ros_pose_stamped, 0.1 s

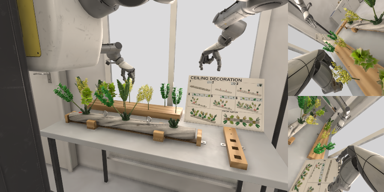R 744 -391 285, 25 -7 -97, 28 96 1, 51, tips 11 5 134, 16 96 135, 7 47 80, -11 43 71. L 796 142 160, 26 0 -97, 4 100 1, 27, tips 13 -18 134, 16 -77 135, 7 -47 74, -11 -44 65. Base. Camera -272 -426 397, 88 38 -27, 39 -92 0
right_pose: {position: {x: 0.7436, y: -0.3912, z: 0.2846}, orientation: {x: 0.141, y: 0.981, z: -0.015, w: 0.130}}
right_gripper: {position: 0.0506}
right_thumb: {thumb_x: 0.0111, thumb_y: 0.0050, thumb_z: 0.1341}
right_index: {index_x: 0.0164, index_y: 0.0963, index_z: 0.1355}
right_middle: {middle_x: 0.0071, middle_y: 0.0473, middle_z: 0.0801}
right_ring: {ring_x: -0.0107, ring_y: 0.0432, ring_z: 0.0713}
left_pose: {position: {x: 0.7955, y: 0.1425, z: 0.1598}, orientation: {x: 0.022, y: 0.991, z: 0.001, w: 0.129}}
left_gripper: {position: 0.0272}
left_thumb: {thumb_x: 0.0133, thumb_y: -0.0183, thumb_z: 0.1336}
left_index: {index_x: 0.0162, index_y: -0.0765, index_z: 0.1352}
left_middle: {middle_x: 0.0067, middle_y: -0.0470, middle_z: 0.0735}
left_ring: {ring_x: -0.0107, ring_y: -0.0435, ring_z: 0.0654}
base: {forward: 0.0000, left: 0.0000, turn_left: 0.000}

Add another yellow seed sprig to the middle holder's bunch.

right_pose: {position: {x: 0.7434, y: -0.3915, z: 0.2846}, orientation: {x: 0.141, y: 0.981, z: -0.015, w: 0.131}}
right_gripper: {position: 0.0504}
right_thumb: {thumb_x: 0.0116, thumb_y: 0.0048, thumb_z: 0.1342}
right_index: {index_x: 0.0164, index_y: 0.0964, index_z: 0.1355}
right_middle: {middle_x: 0.0071, middle_y: 0.0473, middle_z: 0.0802}
right_ring: {ring_x: -0.0107, ring_y: 0.0432, ring_z: 0.0705}
left_pose: {position: {x: 0.7931, y: 0.1363, z: 0.2015}, orientation: {x: -0.009, y: 0.994, z: -0.001, w: 0.111}}
left_gripper: {position: 0.0125}
left_thumb: {thumb_x: 0.0128, thumb_y: -0.0256, thumb_z: 0.1329}
left_index: {index_x: 0.0174, index_y: -0.0680, index_z: 0.1341}
left_middle: {middle_x: 0.0067, middle_y: -0.0470, middle_z: 0.0705}
left_ring: {ring_x: -0.0107, ring_y: -0.0445, ring_z: 0.0632}
base: {forward: 0.0000, left: -0.0001, turn_left: 0.000}
